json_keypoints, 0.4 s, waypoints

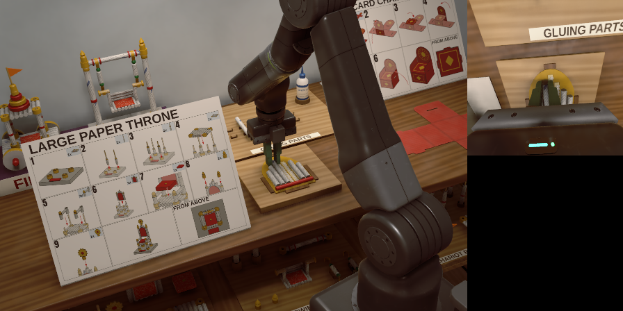R 535 -37 819, 0 0 -100, -16 -99 0, 11. Base. Camera -441 573 1628, 73 -38 -56, -50 -86 -8
{"arm": {"points": [535.2, -37.0, 938.9, 537.8, -21.7, 818.9, 532.7, -52.3, 818.9]}, "base": [0.0, 0.0, 0.000]}

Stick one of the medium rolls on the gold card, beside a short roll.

{"arm": {"points": [534.7, -37.0, 938.2, 538.2, -16.2, 818.2, 531.3, -57.7, 818.2]}, "base": [-0.1, 0.1, 0.000]}
